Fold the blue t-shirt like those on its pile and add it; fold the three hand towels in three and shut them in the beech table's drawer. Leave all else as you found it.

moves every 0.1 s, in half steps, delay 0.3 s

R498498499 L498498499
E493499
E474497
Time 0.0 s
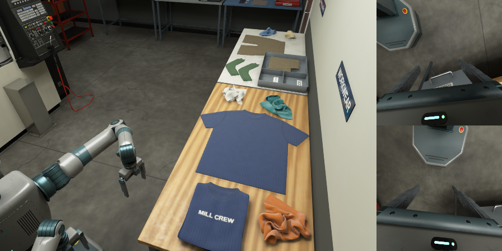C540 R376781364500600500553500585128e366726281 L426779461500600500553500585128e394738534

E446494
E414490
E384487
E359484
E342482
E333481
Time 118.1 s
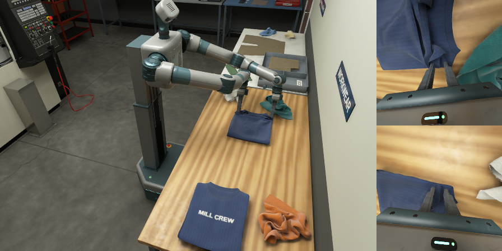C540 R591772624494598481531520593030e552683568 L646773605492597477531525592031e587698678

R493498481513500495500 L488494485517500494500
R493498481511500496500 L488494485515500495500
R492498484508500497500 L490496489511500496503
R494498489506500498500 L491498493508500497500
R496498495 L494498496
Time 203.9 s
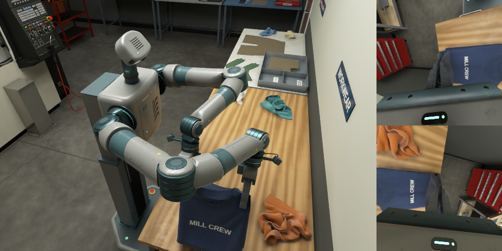C540 R552711385487591462472459413008e492635360 L496711404488591461529541587007e552637498

R511536543492500503500 L511538543492500503500
R510536541492500501500 L510538541492500503500
R510536541492500501500 L510538541492500503500
R510538541492500503500 L510538541492500503500
R512538540492500503500 L510538541492500503500
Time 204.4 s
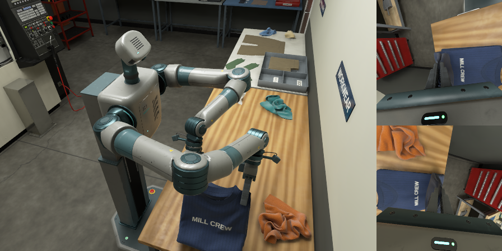C540 R555719394485589457472454416008e501639368 L499719412486589456528546584007e558643507

R512540540492498503500 L510540541492500503500
R511540538492498501500 L510540541492500503500
R509538537492500501500 L511540538492500503500
R509540537492500503500 L509542539492500503500e516544552
R509538539492500503500 L509540537492500503500
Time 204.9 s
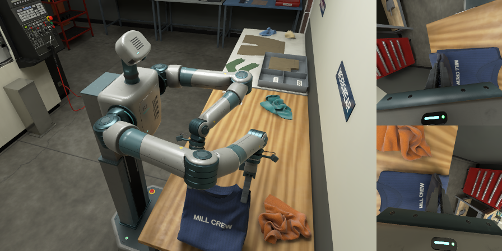C540 R557728402484586452473449418008e509645376 L502728420484586451527551582007e563652517

R511540538492500503500e534530554 L511540538492500503500
R511540538492500501500e532528555 L509540539492500503500
R511538538492500501500 L511540538492500503500
R509540539492500503500 L509540539492500503500
R509538539492498503500 L509540537492500503500
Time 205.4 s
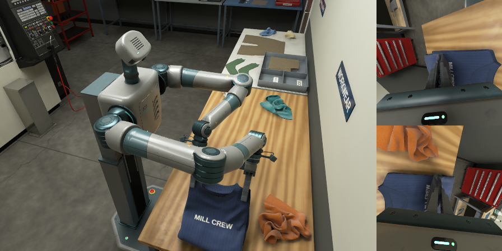C540 R560737411482583447474444421008e517652388 L504737429482582446526557578007e567664530

R509538539492498503500 L509540539492500501500
R509538537492498501500 L511540538492500501500
R511538537492500501500 L509538539492500503500
R511540537492500501500 L511538538492500503500
R511538538492500503500 L509538537492500503500e494534563
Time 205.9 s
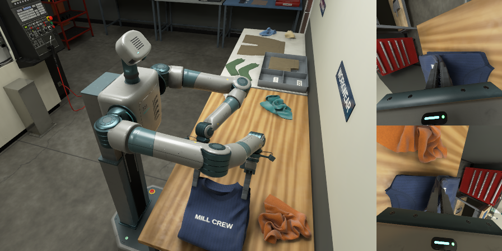C540 R562745418481580443476439424008e522658397 L507745436481579442525561575007e568673540

R509538539492500503500 L511540538492500503500
R509538539492500503500 L509540539492500503500
R509538537492500501500 L511540538492500503500
R511538537494498500500 L509540537494500502500
R511536538494498500500 L511538537494500502500
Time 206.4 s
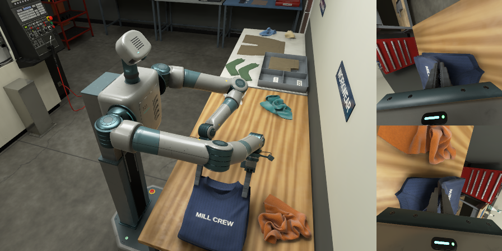C540 R565754426479576438476435428008e526666409 L509754444480576438524565572007e566682554

R511536537494498502500 L510536535494500502500
R507532533494500502500 L509532533494500502500
R507528527 L506528530
R505522521496500499500 L504522524496500499500
R503514516 L503516516
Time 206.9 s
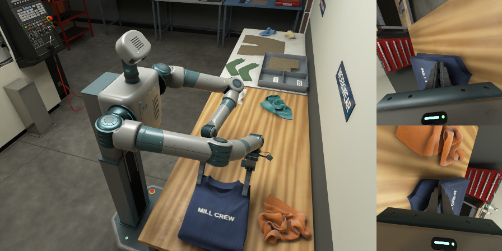C540 R567762434478572434478431431008e528674423 L512762452478572434523569569007e564688567

R501508510 L501510510
hold
hold
R497500499
hold
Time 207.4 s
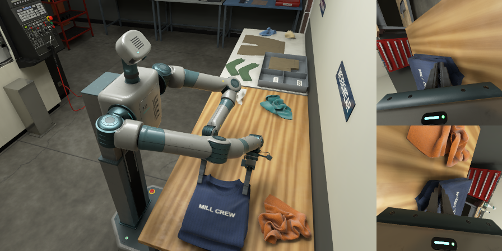C540 R569766438478571433478429433009e527680432 L513766456478570432523571567008e561692574

hold
hold
hold
R496498495 L497500497
L496500495
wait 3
R497498499501500502504 L497498499500500500505
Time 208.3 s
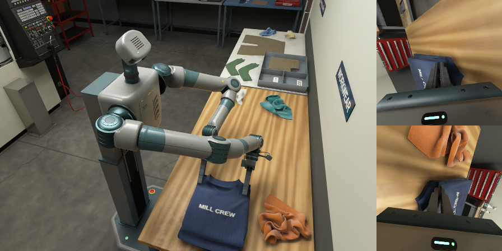C540 R569766438478571433478429433008e527680431 L513766456478571433523571567008e561692574

hold
hold
L497498499500500500497
R496498499500500500505 L497498499500500500504
hold
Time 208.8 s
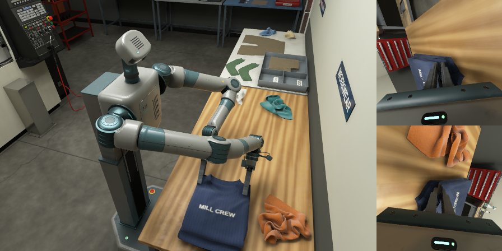C540 R569766438477571433478429433013e527680431 L513766456478571433522571567013e561692574

R496498499500500500505 L498498501501500502507
R497496499 Le505488496
R498496501500500500504 L498498501501500502504
L496496501
R499496503 L498496505
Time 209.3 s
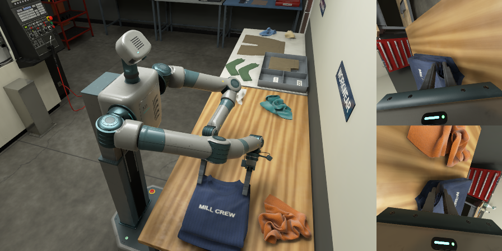C540 R569766438477570433478429433023e527680432 L513766456478570432522571567022e561692574

R500496506e501498516 L499496509
R501494515 L503496514
R503494522 L503496522
R506494530499500498503 L506496530500500500504
R507496532 L507494532
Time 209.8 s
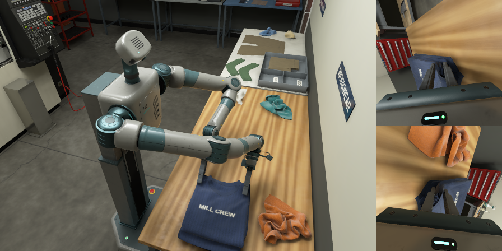C540 R569766438477570433479429433027e528680432 L514766457477570433522571567026e562690575

R509494533 L509494531
R509492533502500499500 L509492531502500499500e500470525
R509490531506500498500 L509492533506500498500e503464520
R507488532 L510490535e503460520
R507486532508500497500 L509486533508500497500e505458520
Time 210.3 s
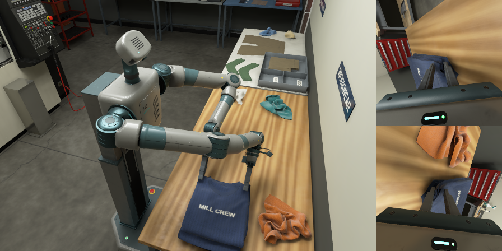C540 R571765444477570433478429433030e528681439 L515765462477570432521571567030e561688581

R507484533508500497500 L507486532508500497500e506454513
R509482531509500497500 L506482530511500496500e508454506
R506480530515500495500 L507482527515500495500e511450496
R505478526519500493500 L507480525519500493500e514444480
R504476524523500492500 L508478523523500492500
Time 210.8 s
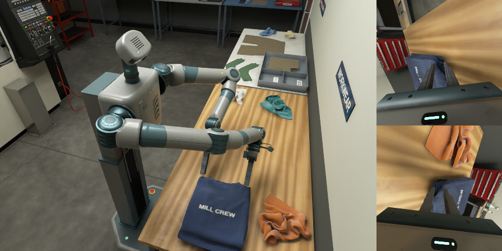C540 R573763451478573436477432430030e528680444 L518763470478573435522568569030e561681585

R502474523523500492500 L506474523525500491500
R503470520525500491500 L508472523525500491500
R499468522523500492500 L509470520523500492500
R500470519521500493500 L507472514521500493500
R499474515517500494500 L504474511519500493500
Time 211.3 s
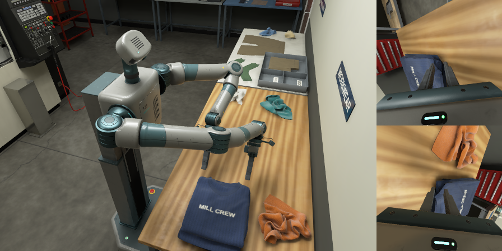C540 R575759457482582445475442422030e529674439 L520759475482582445525558578030e564670583

R499480509514500497500 L503478508515500495500
R498484505509500497500 L500484506
R497490503 L499490503506502498500
R496494501504500499500
hold
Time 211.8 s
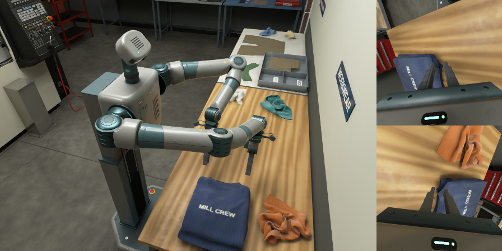C540 R576754461486589457472455415030e529669430 L522753479487589457527545585030e566658576

hold
hold
hold
B499500500
B494501500
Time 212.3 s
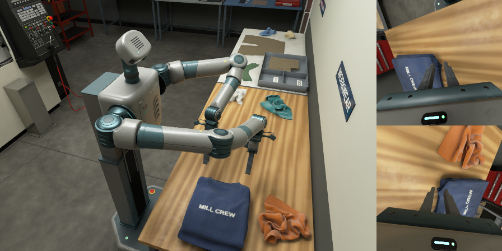C540 R576753462487591460472458414030e529668428 L522752479487591460528542586030e566656574

B486502500
B478504500
B470505500
B462507500
B454507500
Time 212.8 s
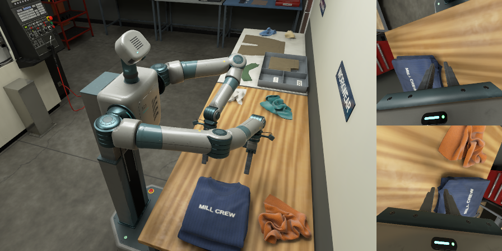C540 R573753463486591460472458414030e527668429 L520753481487591460528542586030e564656575

B448509501
B443509501
B438510500
B433511500
B430512500
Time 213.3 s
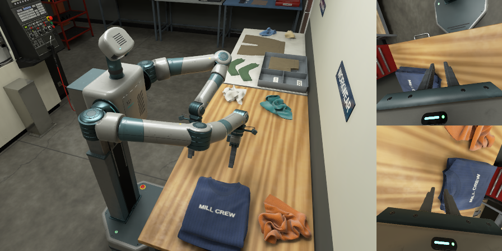C540 R553753474487591460472458414030e508668439 L499752492487591460528542586030e546656585

B428512501
B427512501
B426512500
B427512500
B429512500
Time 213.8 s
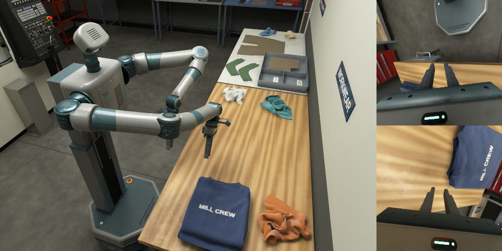C540 R521752492487591460472458414030e478668456 L467752509487591460528542586030e515656602

B432512501
B435511501
B439510501
B444509500
B451508500
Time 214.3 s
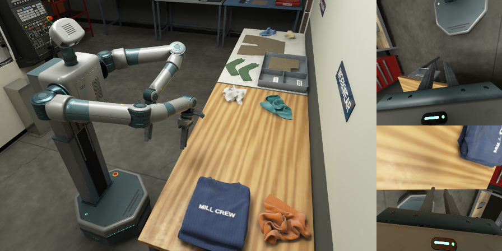C540 R485752511487591460472458414030e439668477 L432752529487591460528542586030e475656624

B458507500
B465506500
B472505500
B481503500
B489502500
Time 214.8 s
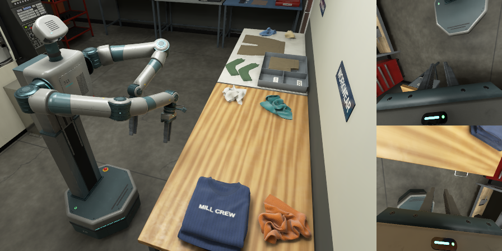C540 R465752522487591460472458414030e420668487 L411752540487591460528542586030e457656634

hold
hold
hold
hold
hold
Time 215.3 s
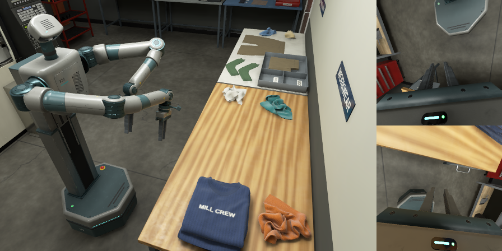C540 R458753526487591460473458414030e412668492 L405752543487591460528542586030e449656638

hold
hold
hold
R494498496501502497500 L501498502
R489498491503504497500 L503496508502500499503
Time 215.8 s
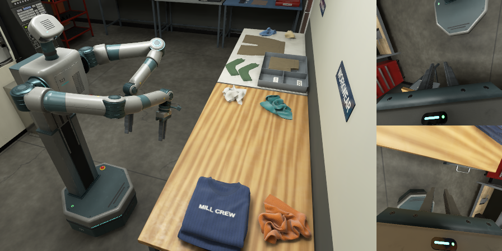C540 R458752526487591460472458414030e412668492 L405752543487591460528542586030e449656638

R480498484504508492500 L510494516505502496500
R473500477507512489503 L514492523507504496504
R466504467507518485500 L522488533510504492500
R461506460511522482500 L529486541512504492503
R457510455513524481500 L531486548514506491500e489468531
